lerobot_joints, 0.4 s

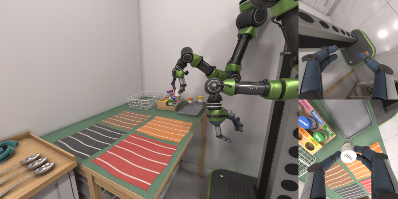R joints -39 12 112 -38 -103 -127, 468 8 948, 0 1 -100, -87 50 1, 30, tips 0 -25 145, 12 21 146, -12 23 146. L joints 7 -34 127 -15 -98 -150, 148 239 807, -60 -22 -77, 51 64 -58, 53, tips 0 35 146, 12 -34 146, -12 -34 146. Torso joints 632. Base. Camera 217 912 1127, 45 -86 -25, -89 -45 -4
{"right_j1.pos": -38.8, "right_j2.pos": 11.7, "right_j3.pos": 111.9, "right_j4.pos": -37.7, "right_j5.pos": -103.4, "right_j6.pos": -126.8, "right_grip.pos": 24, "right_thumb_x.pos": 0.0, "right_thumb_y.pos": -24.9, "right_thumb_z.pos": 145.0, "right_index_x.pos": 11.5, "right_index_y.pos": 21.4, "right_index_z.pos": 146.2, "right_middle_x.pos": -11.5, "right_middle_y.pos": 22.7, "right_middle_z.pos": 146.5, "left_j1.pos": 7.5, "left_j2.pos": -33.9, "left_j3.pos": 126.7, "left_j4.pos": -15.0, "left_j5.pos": -98.2, "left_j6.pos": -149.5, "left_grip.pos": 42, "left_thumb_x.pos": 0.0, "left_thumb_y.pos": 35.2, "left_thumb_z.pos": 145.5, "left_index_x.pos": 11.5, "left_index_y.pos": -34.5, "left_index_z.pos": 146.4, "left_middle_x.pos": -11.5, "left_middle_y.pos": -34.5, "left_middle_z.pos": 146.4, "t1.pos": 632.2, "forward.pos": 0.0, "left.pos": 0.0, "turn_left.pos": 0.0}

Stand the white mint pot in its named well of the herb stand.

{"right_j1.pos": -26.1, "right_j2.pos": 13.7, "right_j3.pos": 109.1, "right_j4.pos": -35.2, "right_j5.pos": -99.4, "right_j6.pos": -131.2, "right_grip.pos": 12, "right_thumb_x.pos": 0.0, "right_thumb_y.pos": -15.9, "right_thumb_z.pos": 143.0, "right_index_x.pos": 11.5, "right_index_y.pos": 15.3, "right_index_z.pos": 144.3, "right_middle_x.pos": -11.5, "right_middle_y.pos": 12.7, "right_middle_z.pos": 143.5, "left_j1.pos": 7.5, "left_j2.pos": -33.9, "left_j3.pos": 126.7, "left_j4.pos": -15.0, "left_j5.pos": -98.2, "left_j6.pos": -149.5, "left_grip.pos": 42, "left_thumb_x.pos": 0.0, "left_thumb_y.pos": 34.8, "left_thumb_z.pos": 145.7, "left_index_x.pos": 11.5, "left_index_y.pos": -34.8, "left_index_z.pos": 146.5, "left_middle_x.pos": -11.5, "left_middle_y.pos": -34.8, "left_middle_z.pos": 146.5, "t1.pos": 632.2, "forward.pos": 0.0, "left.pos": 0.0, "turn_left.pos": 0.0}
